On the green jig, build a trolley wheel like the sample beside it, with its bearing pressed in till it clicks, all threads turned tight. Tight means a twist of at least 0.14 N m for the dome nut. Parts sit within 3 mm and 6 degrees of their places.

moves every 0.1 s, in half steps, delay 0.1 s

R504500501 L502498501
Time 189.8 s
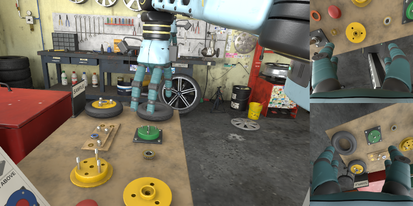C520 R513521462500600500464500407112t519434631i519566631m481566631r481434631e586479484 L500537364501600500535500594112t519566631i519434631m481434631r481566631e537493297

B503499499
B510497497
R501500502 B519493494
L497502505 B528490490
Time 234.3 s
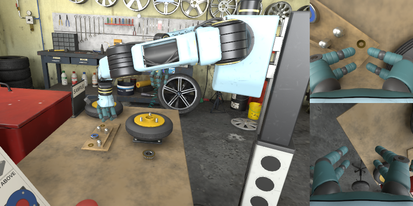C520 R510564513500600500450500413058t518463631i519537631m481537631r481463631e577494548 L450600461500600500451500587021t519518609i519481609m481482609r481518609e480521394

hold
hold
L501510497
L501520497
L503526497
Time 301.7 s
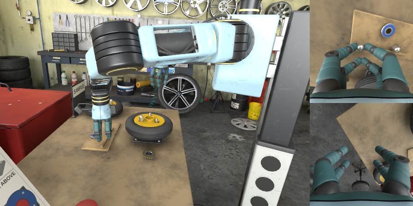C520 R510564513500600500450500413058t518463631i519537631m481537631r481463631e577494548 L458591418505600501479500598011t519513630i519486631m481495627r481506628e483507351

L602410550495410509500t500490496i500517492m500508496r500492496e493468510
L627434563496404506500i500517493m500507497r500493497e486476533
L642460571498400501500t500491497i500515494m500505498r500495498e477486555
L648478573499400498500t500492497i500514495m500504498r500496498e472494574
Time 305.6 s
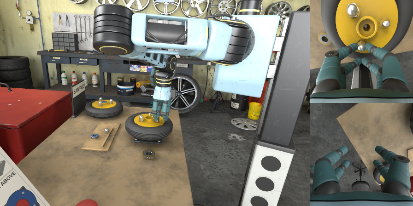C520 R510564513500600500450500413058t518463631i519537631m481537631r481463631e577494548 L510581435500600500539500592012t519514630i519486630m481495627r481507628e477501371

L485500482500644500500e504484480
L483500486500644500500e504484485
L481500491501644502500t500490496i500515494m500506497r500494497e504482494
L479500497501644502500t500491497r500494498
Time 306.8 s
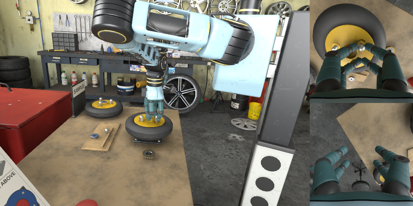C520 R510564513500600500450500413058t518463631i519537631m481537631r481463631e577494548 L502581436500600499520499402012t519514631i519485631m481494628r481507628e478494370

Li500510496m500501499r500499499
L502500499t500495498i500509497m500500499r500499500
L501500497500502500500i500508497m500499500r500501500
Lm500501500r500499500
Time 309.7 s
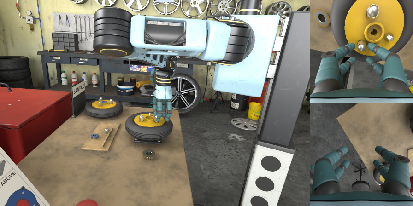C520 R510564513500600500450500413058t518463631i519537631m481537631r481463631e577494548 L510580438500600500459500591025t519520631i519479631m481480631r481520631e477503374

L484498514500352500500
L481500511500352500500
L478500505500352500500
L478500499500352500500e502510490
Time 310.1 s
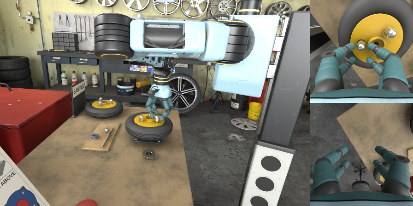C520 R510564513500600500450500413058t518463631i519537631m481537631r481463631e577494548 L508580441500600500407500538025t519520631i519479631m481480631r481520631e477505374

L480500496500360500500
L487498495501400502500
hold
L499500498500482500500
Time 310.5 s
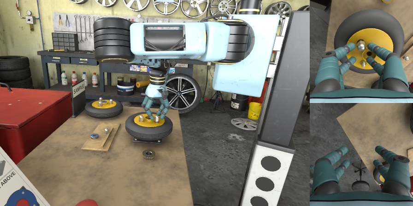C520 R510564513500600500450500413058t518463631i519537631m481537631r481463631e577494548 L504580441500600500408500460025t519520631i519479631m481480631r481520631e477507372

hold
hold
hold
Lt500495500i500505500m500505500r500495500
L502498499500504500500
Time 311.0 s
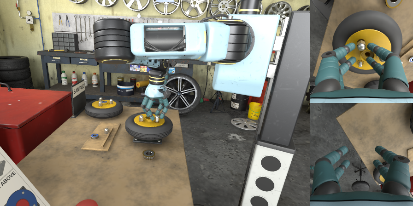C520 R510564513500600500450500413058t518463631i519537631m481537631r481463631e577494548 L504581441500600499412500452025t519520631i519479631m481480631r481520631e477507372

Lt500495500i500505500m500505500r500495500
L502498499501512502500t500497499i500506498m500506498r500495498
L509500500501548502500t500488495i500519492m500519492r500482492
L516500501500592500500t500482491i500528485m500527485r500473485
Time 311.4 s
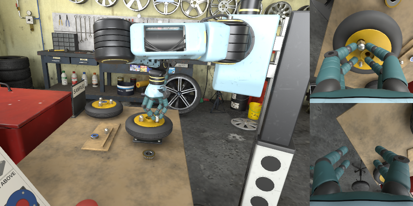C520 R510564513500600500450500413058t518463631i519537631m481537631r481463631e577494548 L504580441500600499411500455015t519515631i519484631m481485631r481515631e477507372

L522498501500624500500i500528485m500523487r500477487
L525498497500640500500t500483493i500526486m500516491r500483491e497484512
L524498491500644500500t500484493i500526487r500484492e498480510
L523498487500646500500i500525487m500515492
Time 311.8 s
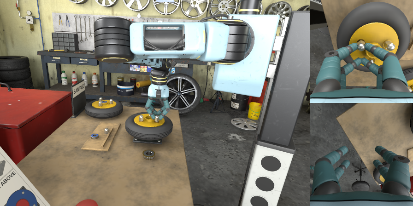C520 R510564513500600500450500413058t518463631i519537631m481537631r481463631e577495548 L508581441500600500403500526011t519513630i519486630m481495627r481505627e477505374

L519498483500646500500t500484493i500524488r500485492
L517498479500648500500t500485494i500523489m500514493r500486493
L512498477500648500500t500486494i500522489m500513493r500487493e500484487
L506498475501648502500i500521490m500512494r500488494e502480486
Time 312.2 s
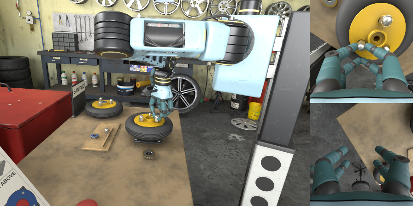C520 R510564513500600500450500413058t518463631i519537631m481537631r481463631e577494548 L510581439500600500447500585011t519514630i519486630m481494627r481505627e477503374

L502498475501646502500t500487495i500520491m500511494r500489494e502480481
L497498475501646502500m500511495e504480480
L492498477500646500500t500488495i500519491m500510495r500490495
L486498480498648501500
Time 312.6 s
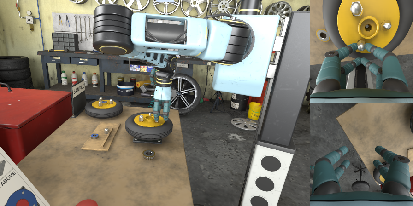C520 R510564513500600500450500413058t518463631i519537631m481537631r481463631e577494548 L511581435500600501541499591012t519514630i519486630m481494628r481505627e477499370

L484498483498648501500i500518492m500509495r500491495
L481498487501648502500t499489496i500517493m500509496r500492496e505480487
L479498492501646502500
L479498497500646500500
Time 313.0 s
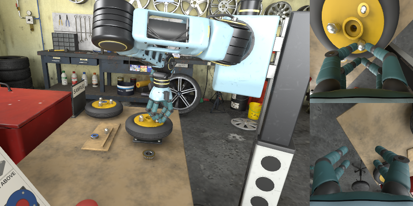C520 R510564513500600500450500413058t518463631i519537631m481537631r481463631e577494548 L508581432500600500596500528012t519514630i519486631m481494628r481506628e478497367

L478498501500646500500m500508496
L479498507500648500500t500490496i500516493r500493497
L481498511501648502500m500507497r500494497e500486509
L485498516501648502500t500491497i500515494m500506497e499486516
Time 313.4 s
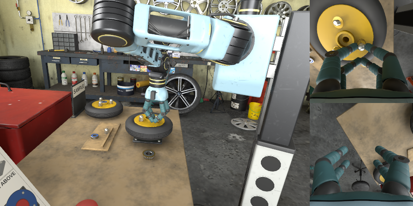C520 R510564513500600500450500413058t518463631i519537631m481537631r481463631e577494548 L504581433501600500583499445012t518514630i519486631m481494628r481506628e478495367

L489496518501648502500r500494497e498488521
L493496519500640500500i500514494e498490525
L497498512500598500500m500505498r500495498
L501498506500552500500t500492497i500513494r500496498
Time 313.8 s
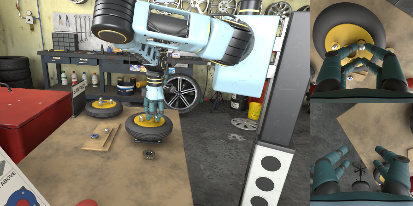C520 R510564513500600500450500413058t518463631i519537631m481537631r481463631e577494548 L502581435500600500523500403012t518514631i519486631m481494628r481506628e478493370

Lt500493497i500512495m500504498
Lm500503499r500497499
Lt500494498i500511496
hold
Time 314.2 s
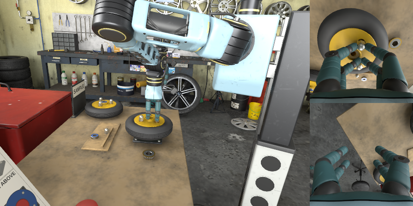C520 R510564513500600500450500413058t518463631i519537631m481537631r481463631e577494548 L502581436500600500501500400013t519514631i519485631m481493628r481506628e478493372

Lt500497499i500506498m500502499r500498499
L501498497500498500500t500499500i500500499m500501500r500500499
Lt500502500i500498500m500498500r500502500
L501498497500496500500t500504500i500496500m500496500r500504500
L502498495500472500500t500506500i500495500m500491501r500508501
L503498488500430500500t500504500m500490502r500509502
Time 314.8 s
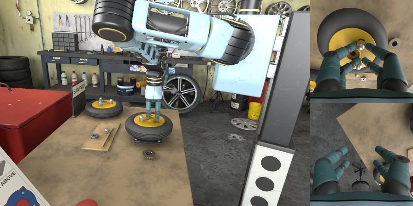C520 R510564513500600500450500413058t518463631i519537631m481537631r481463631e577494548 L502580436500600499503499400019t519517631i519482631m481491628r481509628e478493371

L507500481500390500500i500498500m500491502r500509502
L512500479500364500500e502508479
L517500479500356500500m500496501r500504501e502506486
L519498485500352500500
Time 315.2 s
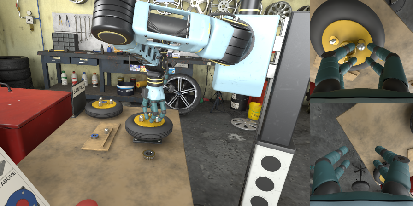C520 R510564513500600500450500413058t518463631i519537631m481537631r481463631e577494548 L503581433500600500561499421025t519520631i519479631m481482630r481518630e478494369

L521498488500352500500r500502501
L524500494500352500500
L525500497500352500500e498514505
L525500502500352500500e496514506
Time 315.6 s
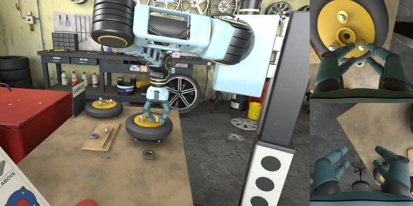C520 R510564513500600500450500413058t518463631i519537631m481537631r481463631e577494548 L507581432500600500600500506025t519520631i519479631m481480631r481520631e478497367

L523498507502352499500e498510514
L521500512502352499500
L518500516500352500500
L514500520500352500500
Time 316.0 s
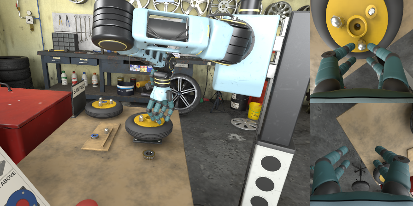C520 R510564513500600500450500413058t518463631i519537631m481537631r481463631e577494548 L510580433500600500568500574025t519520631i519479631m481480631r481521631e478498369

L509498520500352500500
L504500523500352500500e497516521
L498500521500352500500e498512519
L494500520500352500500e498514514
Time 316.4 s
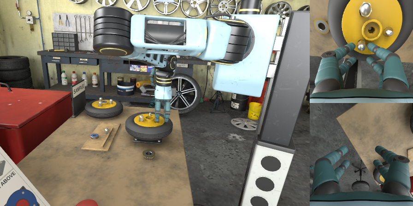C520 R510564513500600500450500413058t518463631i519537631m481537631r481463631e577494548 L511581437500600500476500597025t519520631i519479631m481480631r481521631e477502373

L490498518500352500500e498516510
L485498516500352500500e500516504
L482498513500352500500e499514498
L479500507500352500500e501512497
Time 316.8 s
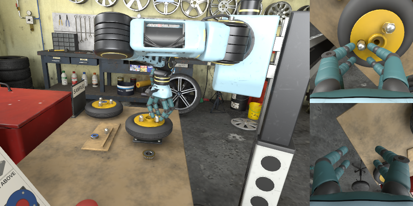C520 R510564513500600500450500413058t518463631i519537631m481537631r481463631e577494548 L509580440500600500416500554025t519520631i519479631m481480631r481521631e477504374

L479500503501352502500
L479500497501352502500
L484500494500378500500
L489500496502424499500
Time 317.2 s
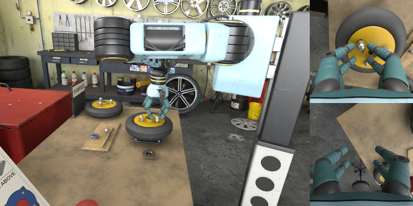C520 R510564513500600500450500413058t518463631i519537631m481537631r481463631e577494548 L505580441500600499404500471025t519520631i519479631m481480631r481521631e477506373

hold
hold
hold
hold
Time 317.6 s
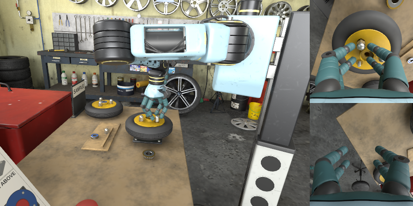C520 R510564513500600500450500413058t518463631i519537631m481537631r481463631e577494548 L504581441500600500414500450025t519520631i519479631m481480631r481521631e477508371

Lt500496500i500505500m500505500r500495500
L503498497500502500500
L504498498500504500500t500496500i500505500r500495500
L504498498500512500500t500499500i500502500m500501500r500498500
L510500502500548500500t500492497i500513495m500512495r500487495
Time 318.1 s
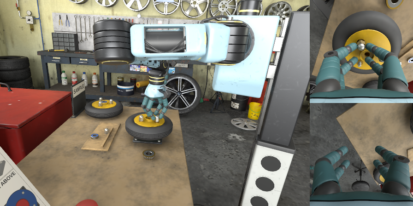C520 R510564513500600500450500413058t518463631i519537631m481537631r481463631e577494548 L504580441500600500412500452016t519516631i519484631m481484631r481516631e477507371

L516500501500592500500t500483493i500526487m500525488r500474487e498486514
L521500502499626503500t500477488i500535479m500533480r500467479
L523498498501640502500t500479489i500532481m500523485r500477485
L525498493501646502500t500481491i500530483m500520488r500480488
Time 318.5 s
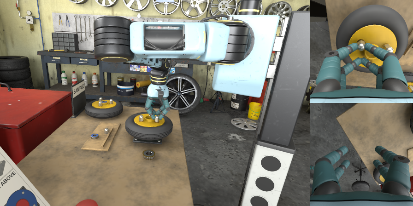C520 R510564513500600500450500413058t518463631i519537631m481537631r481463631e577494548 L506581441500600500400500501011t519513630i519486630m481495627r481505627e477506373

L523498487500648500500t500483493i500528485m500518490r500482490
L521498484498648501500t500484493i500526486m500516491r500483491e500482500
L517498479498648501500t500485494i500525488m500515492r500484492e500482496
L512498477500648500500t500486494i500523489m500514493r500486493e502482490
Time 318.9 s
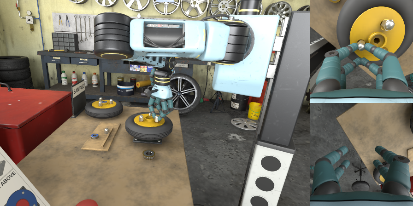C520 R510564513500600500450500413058t518463631i519537631m481537631r481463631e577494548 L510581439500600500436500577011t519514630i519486630m481495627r481505628e477504374

L508498474500648500500t500487494i500521490m500512494r500488493e502480486
L502498475500648500500t500488495i500520491m500511495r500489494
L497498475500648500500i500518492m500510495r500490495
L492498477500646500500t500489495m500509495r500491495
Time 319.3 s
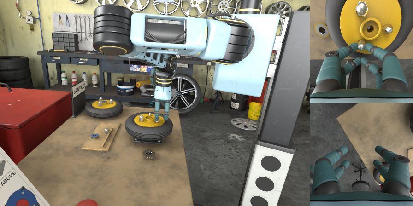C520 R510564513500600500450500413058t518463631i519537631m481537631r481463631e577494548 L511581435500600500529500596012t519514630i519486631m481494628r481505628e477500371

L488498479501646502500t500489496i500517493m500509496r500492496
L485498482501648502500m500508496e505480482
L483498486501648502500e505478487
L479498492500648500500
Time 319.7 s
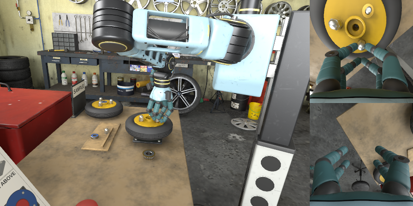C520 R510564513500600500450500413058t518463631i519537631m481537631r481463631e577494548 L509581432500600500587500550012t519514630i519486631m481494628r481505628e478499368

L479498497500648500500
L478498501500648500500t500490497i500516494m500507497r500493497
L478498505501648502500t500491497i500515494r500494497e501484508
L481498511501648502500m500506497
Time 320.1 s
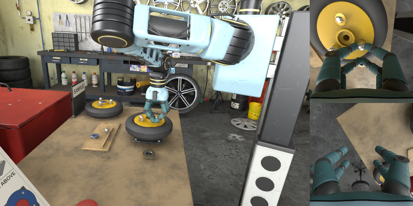C520 R510564513500600500450500413058t518463631i519537631m481537631r481463631e577494548 L505581432501600500594499466012t519514631i519486631m481494628r481506628e478496367

L485498516501648502500t500493497i500513495m500504498r500496498
L489498518500648500500t500494498i500511496m500503499r500498499
L493498519500640500500i500510496m500502499
L498498514500600500500t500495498m500501499r500499499
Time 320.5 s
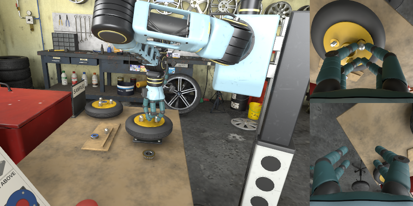C520 R510564513500600500450500413058t518463631i519537631m481537631r481463631e577494548 L502581435500600500534499406013t519514631i519486631m481493628r481506628e478494369

L501498506501554502500i500509496
hold
Lt500493498i500511496m500503499r500497499
Lt500491497i500515494m500506498r500494498
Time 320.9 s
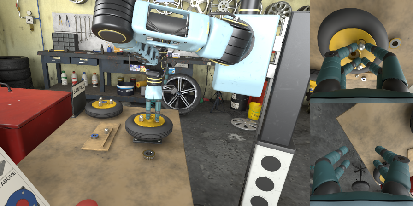C520 R510564513500600500450500413058t518463631i519537631m481537631r481463631e577494548 L502581436500600500501500400013t519514631i519485631m481493628r481507628e478493371

Lt500490496i500517493m500508497r500492496
Lt500495498i500509497m500504498r500496498
L502498499500498500500t500501500i500499500m500499500r500501500
L501498497500496500500t500503500i500498500m500497500r500503500
Lt500504500i500496500m500495500r500505500
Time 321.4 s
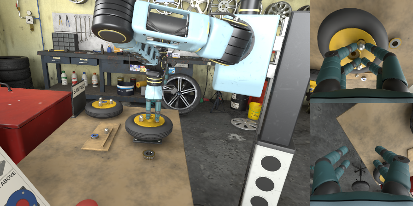C520 R510564513500600500450500413058t518463631i519537631m481537631r481463631e577494548 L502581436500600500502500400015t519515631i519484631m481493628r481507628e478493371

L502498495500472500500t500504500i500496500m500495500r500505500e501496497
L503500488500430500500
L507500481500388500500m500494502r500507502
L512500479499364498500t500501500m500493502r500507502
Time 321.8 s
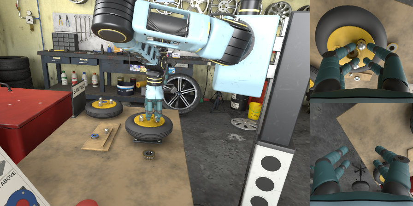C520 R510564513500600500450500413058t518463631i519537631m481537631r481463631e577494548 L502580435500600500535500406023t519519631i519480631m481487628r481513629e478494369

L518500481501356497500m500493502r500507502e502506486
L519500485500354500500e500506491
L521498488500352500500e500510491
L523498492500352500500e499514494
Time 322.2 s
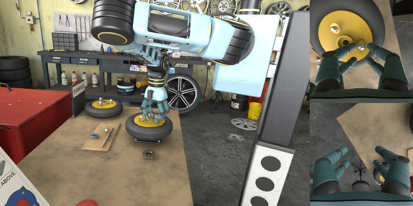C520 R510564513500600500450500413058t518463631i519537631m481537631r481463631e577494548 L505580432500600500593500464024t519520631i519480631m481481630r481519630e478495367

L525500497500352500500e497514503
L525500502500352500500m500499501r500501501e497512512
L523500507500352500500
L521500512500352500500
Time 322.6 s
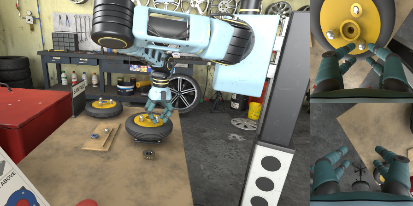C520 R510564513500600500450500413058t518463631i519537631m481537631r481463631e577494548 L508580432500600500592500539024t519520631i519480631m481480631r481520631e478497367

L518500516500352500500t500501500
L514498520500352500500e496518524
L509498520502352499500e498514519
L504500523502352499500e497516517
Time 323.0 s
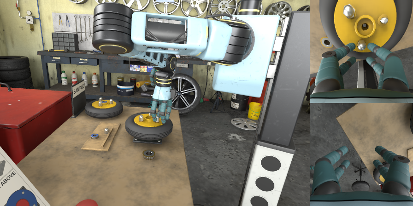C520 R510564513500600500450500413058t518463631i519537631m481537631r481463631e577494548 L511580436500600500519500598025t519521631i519480631m481480631r481520631e477500372

L498500521500352500500e498516519
L494498520500352500500e500518515
L489500518500352500500e499516512
L485500516500352500500e499516503
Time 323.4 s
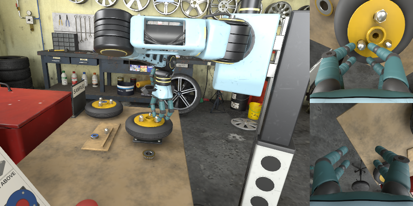C520 R510564513500600500450500413058t518463631i519537631m481537631r481463631e577494548 L510581439500600500437500578025t519521631i519480631m481480631r481520631e477503374

L482498513500352500500e500514500
L481500506500352500500e501512497
L478500501500352500500
L479500497500352500500
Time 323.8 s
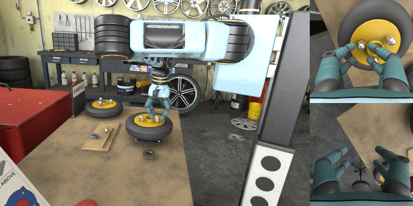C520 R510564513500600500450500413058t518463631i519537631m481537631r481463631e577494548 L506580441500600500400500501025t519521631i519480631m481480631r481520631e477505374

L482500495500378500500
L489498496501424502500
hold
hold
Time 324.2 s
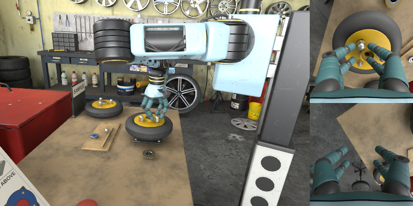C520 R510564513500600500450500413058t518463631i519537631m481537631r481463631e577494548 L504580440500600500413500450025t519521631i519480631m481480631r481520631e477507372

hold
L502500499
Lt500496500i500506500m500505500r500494500
hold
L502500499500502500500t500496500i500506500m500505500r500494500
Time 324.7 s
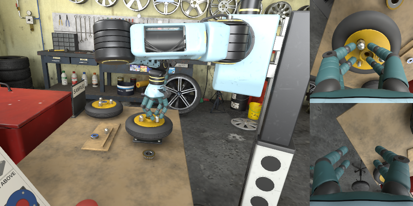C520 R510564513500600500450500413058t518463631i519537631m481537631r481463631e577494548 L504580441499600500414499449019t519518631i519483631m481483631r481517631e477507371

L502500499500504500500t500496500m500504500
L504500498500512500500t500494498i500511496m500510496r500490496
L509500500500548500500t500488495i500522490m500520491r500480490
L516498501500592500500t500490495i500519491m500516492r500484492e498486514
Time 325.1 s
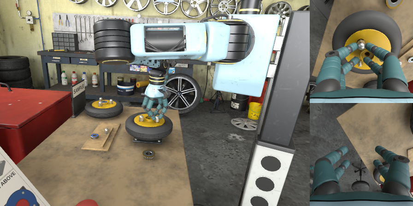C520 R510564513500600500450500413058t518463631i519537631m481537631r481463631e577494548 L504581441500600500412499453014t519515630i519485631m481489630r481510630e477507372

L522498501500626500500t500490496i500519491m500510495r500489495
L525498497500642500500i500519492m500509496
L523498492500646500500t500489496i500521491m500511495r500488495
L523498487500648500500t499487495i500523489m500513493r500486493e498486505
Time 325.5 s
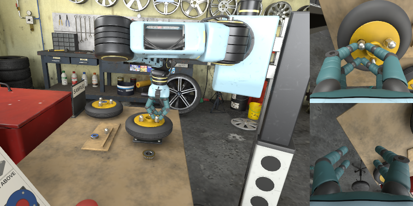C520 R510564513500600500450500413058t518463631i519537631m481537631r481463631e577494548 L508581441500600500405500533012t519514630i519487631m481494628r481505628e477505374

L519498483500648500500i500522489m500513493r500487493e501480502
L515498480501648502500t500488495i500521490m500512494r500489494
L512498477500648500500t500489496i500519491m500511495r500490495
L506498475501648502500t500490496m500510495r500491495
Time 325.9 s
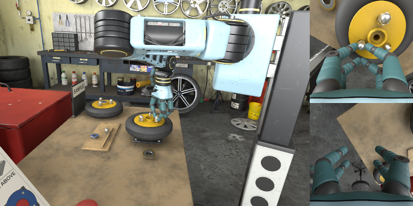C520 R510564513500600500450500413058t518463631i519537631m481537631r481463631e577494548 L511581439500600500454500589012t518514630i519487631m481494628r481505628e477503374

L502498475500648500500i500518492m500509496
L497498475500648500500i500517493r500492496e503482479
L492498477500648500500t500490497e504478480
L488498479501648502500e506476484
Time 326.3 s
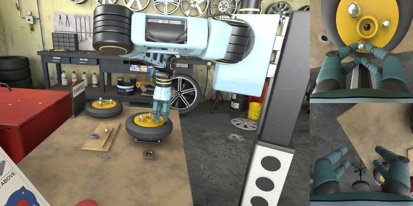C520 R510564513500600500450500413058t518463631i519537631m481537631r481463631e577494548 L511581435501600500538499592012t518515630i519487631m481493628r481505628e477501371

L484496483501648502500
L481498487501648502500t500491497i499515494m500507497r500493497
L479498492500648500500t500492497i499513494m500505498r500495498
L479498497500650500500t500493497i499512495m500504498r500497498
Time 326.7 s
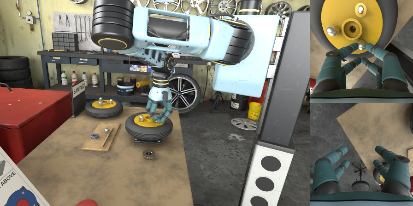C520 R510564513500600500450500413058t518463631i519537631m481537631r481463631e577494548 L507581432501600500598499519012t518515631i519487631m481493628r481505628e478497367

L479498503501650502500t500494498i499510496m500503499r500498499e502482504
L481498506501648502500t500495498i499510496m500502499r500498499
L483498512501648502500i499510496
L485498516500648500500t500494498i499511496
